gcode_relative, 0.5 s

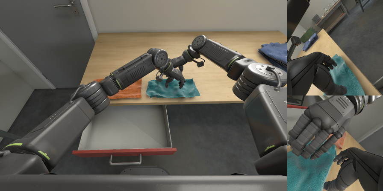R 623 -168 867, 0 1 -100, 0 100 1, 56, tips 12 5 104, 17 73 106, 3 74 105, -11 74 102, -23 75 92. L 526 -156 880, 1 -4 -100, -1 100 -4, 56, tips 13 -5 104, 18 -74 105, 3 -73 105, -10 -74 103, -23 -75 91. Base. Head 0 54. Camera 128 -1 1359, 58 0 -82, 0 -100 0

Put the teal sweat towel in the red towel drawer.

T1 G91 G1 X-4.8 Y1.3 Z-31.2 A0.6 B0.1 C-0.5 S56.1
T2 G91 G1 X1.8 Y-7.2 Z-41.0 A1.6 B0.6 C-0.9 S55.9
